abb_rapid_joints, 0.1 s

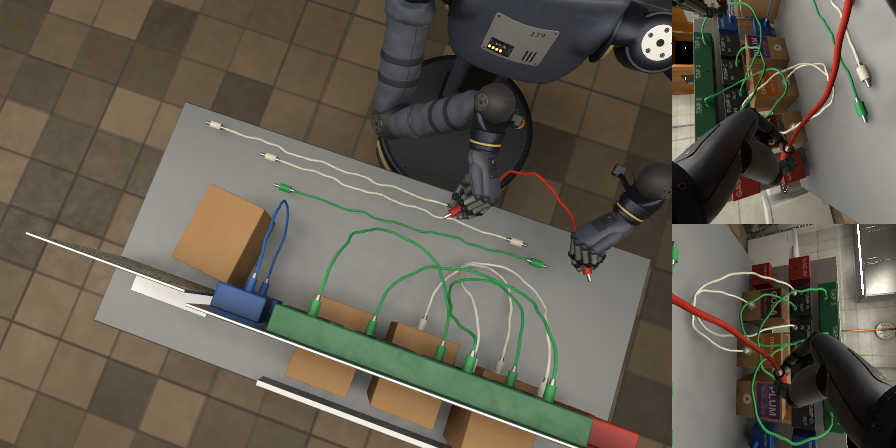R joints 37 -3 -51 131 -16 -110 -15, 457 4 254, 60 -37 -71, 65 74 16, 4, tips 15 34 124, 16 61 125, 6 45 63, -10 42 56, -22 42 51. L joints 59 90 -73 139 34 -39 -3, 464 305 184, 63 35 -69, -48 88 1, 4, tips 16 -34 123, 16 -60 125, 6 -46 62, -10 -43 55, -22 -42 50. Torso joints 608. Base. Camera 733 -136 1345, -15 -7 -99, -34 94 -2
T_ROB_R: MoveAbsJ [37.0,-3.3,-51.1,131.4,-15.8,-110.3,-15.1], vmax, fine, tool0;
T_ROB_R: g_MoveTo 3.8;
T_ROB_R: Set_thumb [14.9,34.2,123.9];
T_ROB_R: Set_index [15.8,60.5,124.8];
T_ROB_R: Set_middle [6.5,45.4,62.8];
T_ROB_R: Set_ring [-9.9,42.4,56.4];
T_ROB_R: Set_little [-21.8,41.8,51.1];
T_ROB_L: MoveAbsJ [59.2,89.7,-73.0,139.1,34.3,-39.3,-2.9], vmax, fine, tool0;
T_ROB_L: g_MoveTo 4.2;
T_ROB_L: Set_thumb [15.9,-33.6,123.2];
T_ROB_L: Set_index [15.8,-59.8,124.6];
T_ROB_L: Set_middle [6.3,-45.6,62.1];
T_ROB_L: Set_ring [-10.3,-42.8,55.3];
T_ROB_L: Set_little [-22.3,-42.5,50.3];
Set_torso [608.1];
Set_base [0.0,0.0,0.0];

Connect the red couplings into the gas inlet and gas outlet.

T_ROB_R: MoveAbsJ [46.3,-7.1,-57.7,123.3,-12.5,-113.0,-5.5], vmax, fine, tool0;
T_ROB_R: g_MoveTo 0.0;
T_ROB_R: Set_thumb [19.2,61.5,112.5];
T_ROB_R: Set_index [20.7,34.3,113.0];
T_ROB_R: Set_middle [6.4,45.4,62.7];
T_ROB_R: Set_ring [-10.1,42.6,56.2];
T_ROB_R: Set_little [-21.3,41.4,51.5];
T_ROB_L: MoveAbsJ [59.6,90.5,-72.5,138.8,40.0,-35.7,-9.8], vmax, fine, tool0;
T_ROB_L: g_MoveTo 0.0;
T_ROB_L: Set_thumb [16.9,-51.6,117.3];
T_ROB_L: Set_index [18.8,-40.8,117.6];
T_ROB_L: Set_middle [6.3,-45.7,62.1];
T_ROB_L: Set_ring [-10.5,-43.0,55.2];
T_ROB_L: Set_little [-21.8,-42.5,50.2];
Set_base [0.1,0.0,0.0];
